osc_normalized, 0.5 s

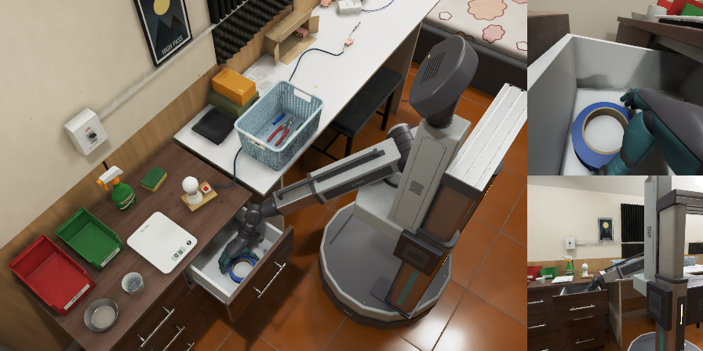R 383 571 587, -36 20 -91, 50 87 -1, 93, tips 15 -26 115, 21 118 110, 4 120 113, -12 121 109, -29 115 88. Camera -231 1072 2332, 38 -42 -82, -79 -61 -5

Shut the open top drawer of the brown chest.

[-0.005, 0.000, 0.303, 0.000, 0.000, 0.000, -1.00, 0.000, 0.000, 0.000, 0.000, 0.000, 0.000, 0.000, 0.000, 0.000, 0.000, 0.000, 0.000, 0.000, 0.000, 0.000]
